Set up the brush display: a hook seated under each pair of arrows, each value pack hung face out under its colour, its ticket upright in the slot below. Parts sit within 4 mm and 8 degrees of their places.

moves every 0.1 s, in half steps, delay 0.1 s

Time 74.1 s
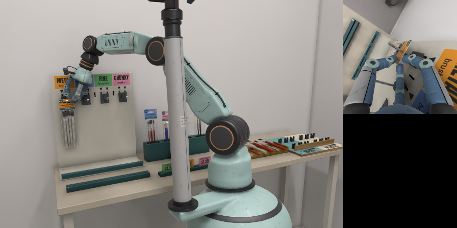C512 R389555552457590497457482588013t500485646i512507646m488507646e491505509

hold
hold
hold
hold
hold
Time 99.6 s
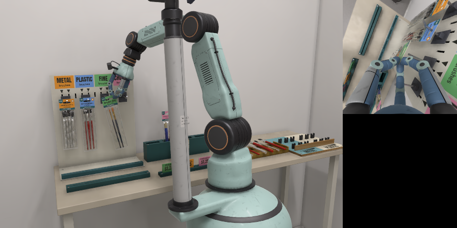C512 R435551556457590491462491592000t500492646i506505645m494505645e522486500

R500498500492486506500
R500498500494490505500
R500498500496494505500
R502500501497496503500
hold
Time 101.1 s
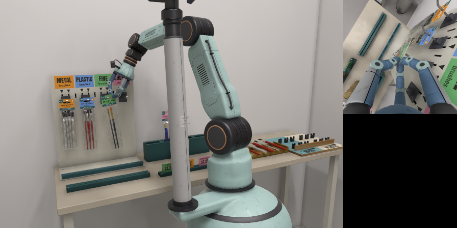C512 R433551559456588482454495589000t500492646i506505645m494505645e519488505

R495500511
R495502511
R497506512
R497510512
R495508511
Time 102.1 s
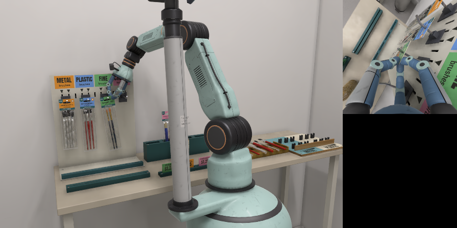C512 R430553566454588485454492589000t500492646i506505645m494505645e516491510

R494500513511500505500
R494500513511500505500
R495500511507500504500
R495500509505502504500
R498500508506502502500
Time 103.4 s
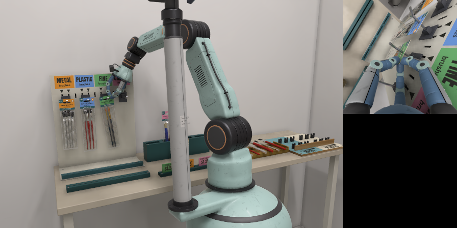C512 R429553569451587492455482588002t500491647i506506646m492506646e517490508

Rm498501500
Rt500497500i503501500m498500500
Rt500498500i503500501m498500501
hold
Ri502500501m498501501
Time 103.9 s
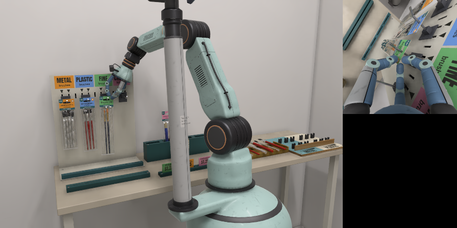C512 R429553569451587492455482588011t500486647i511507646m489507646e517490508

hold
hold
hold
hold
hold
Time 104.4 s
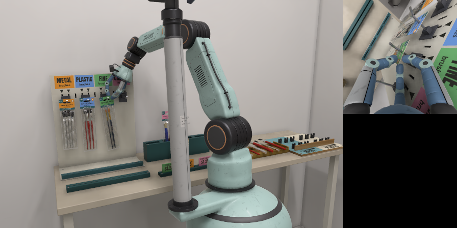C512 R429553569451587492455482588013t500485647i512507647m487507646e517490508

hold
hold
hold
hold
hold
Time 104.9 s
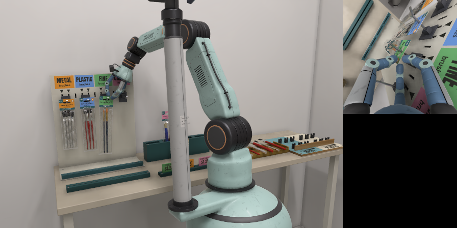C512 R429553569451587492455482588013t500485647i512507647m487507646e517490508

hold
R507480504t500491500i509505500m492505500
R516460501
R528458477499500498500i507504500
R539468451
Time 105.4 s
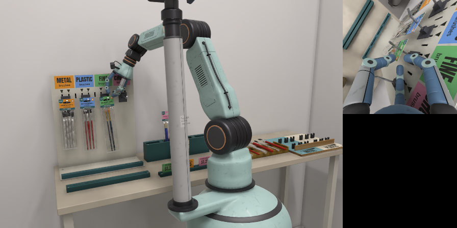C512 R431548569451587492455482588028t500478647i519511646m481511646e519489506

R560482447499502496500
R577490458498502493500
R588498491498502493500
R591508523497502495500
R588518541497502495500
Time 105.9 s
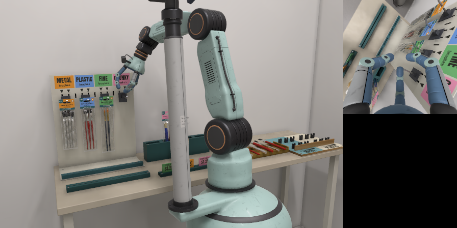C512 R450545561454588492456485589032t500476647i521512647m480512646e531483495

R581526549498502493500
R576532554498502493500
R572538559
R570540560497502495500
R570540560498502493500
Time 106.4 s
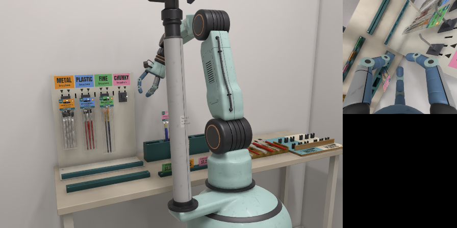C512 R474554576457590490457490590032t500476647i521512647m480512646e532484502

R567540562500502494500
R568540560500502494500
R568540560500502494500
R565538557499502496500
R557532548499502496500
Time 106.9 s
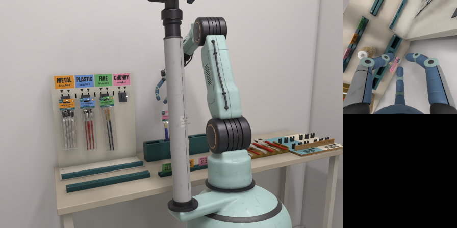C512 R491564591461592490458492591032t500476647i521512647m479512646e534489515

R547526539
R533518529501500496500
R522514519
R511508512501502498500
hold
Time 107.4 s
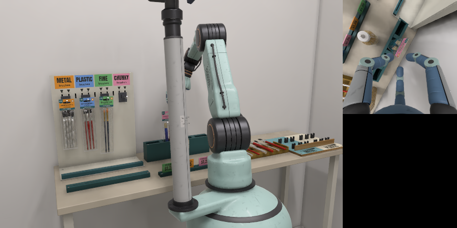C512 R502570599464593490459494591032t500476647i521512647m479512646e535493521

R500498500500500500500
R499498498
hold
hold
hold
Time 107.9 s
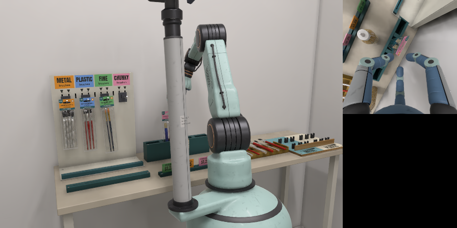C512 R501569599464593490459494591032t500476647i521512647m479512646e535493521

hold
hold
hold
hold
hold
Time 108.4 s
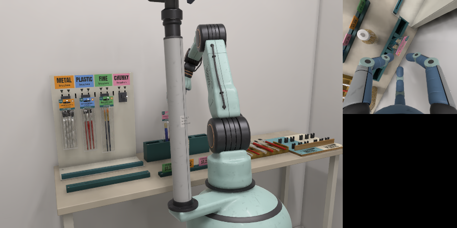C512 R501569599464593490459494591032t500476647i521512647m479512646e535493521

hold
hold
hold
hold
R496512499t500505500i496497500m504497500
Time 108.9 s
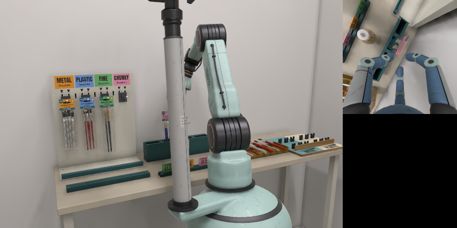C512 R501569599464593490459494591032t500476647i521512647m479512646e535493521

R492524498
R487534496t500506500i496497500m504497500
R484536497t500505500i495497500m504497500
R488530497t500505500i495498500m504498500
R494518498t500505500i495498500m504498500
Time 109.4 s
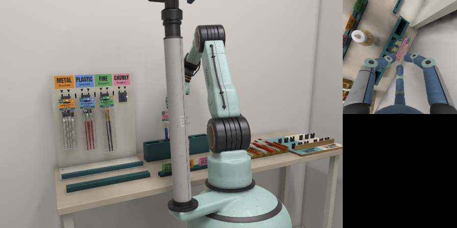C512 R498577598464593490459494591018t500484647i515509647m485509647e534494522

R498508499t500505500i495497500m505498500
Rt500505500i495497500m504497500
R500500500t500506500i495497500m505497500
Rt500506500i495497500m505497500
Rt500500499i494496499m505497499
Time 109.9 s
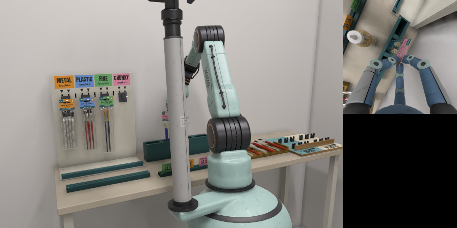C512 R498578598463593490459494591004t500491648i509506648m491505647e534494522

Rt500504497i495496496m504497497
Rt500510494i490493492m509494493
Rt500515492i486491489m514492490
Rt500515492i486490490m515491490
hold
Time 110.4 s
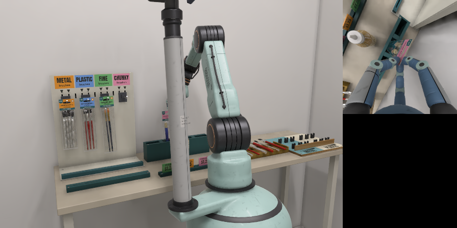C512 R498579598464593490459494591000t500493646i505505646m494505646e534494522

Rt500513493
hold
hold
hold
hold
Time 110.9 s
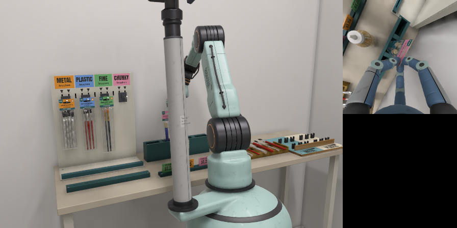C512 R498579598464593490459494591000t500493646i506505646m494505645e534494523

hold
Ri488488490
hold
hold
R500488500
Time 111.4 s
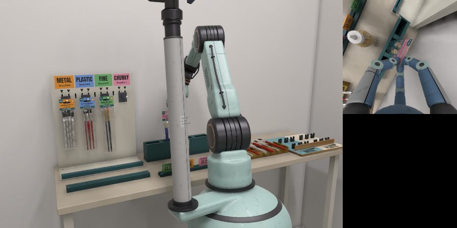C512 R498578598464593490459494591000t500493646i506505646m494504645e534494523

R500472500
R500452500
R498436499
R499418496
R505412485502500501500
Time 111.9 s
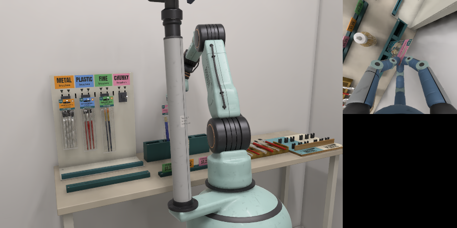C512 R498567598464593490459494591000t500493646i506505646m494504645e534492519

R515434450506502502500
R519462416507502504500i485490490
R493480404507502504500i485491490
R457486414
R424492434
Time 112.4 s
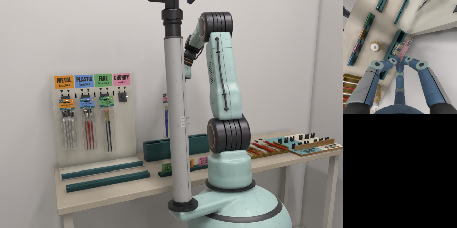C512 R498553581461592496461488591000t500493646i506504646m494504645e537482497

R406496451500500500500
R400498456
R405496455
R408496460
R410496471
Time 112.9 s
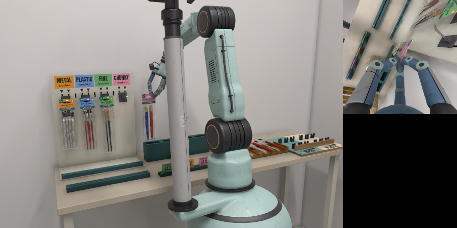C512 R472552567462592496461488591000t500493646i505504646m494504645e534482492

R423498486
R438498498
R457500504
R474500505
R487500502
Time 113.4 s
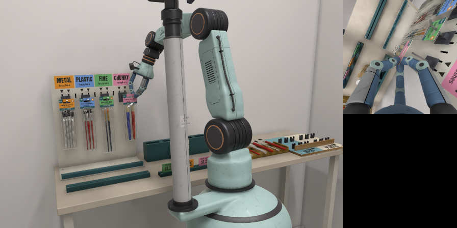C512 R455552565462592496461488591000t500493646i505504646m494504645e529483497

hold
hold
hold
hold
R499500504496498501500
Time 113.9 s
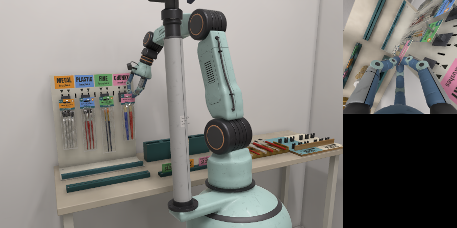C512 R454552565461592496461488591000t500493646i505504646m494504645e529483497

R498500508494494500500
R497502510494494500500
R497500510493496502500
R497500510
R495500509
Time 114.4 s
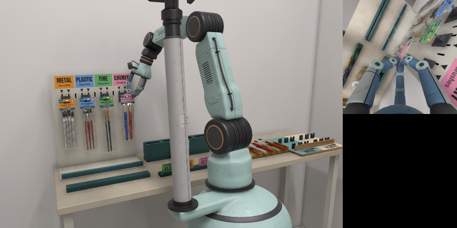C512 R454552567461591489457492590000t500493646i505504646m494504645e527485502

R495500509
R495500509
R495504511
R495508511
R495508511
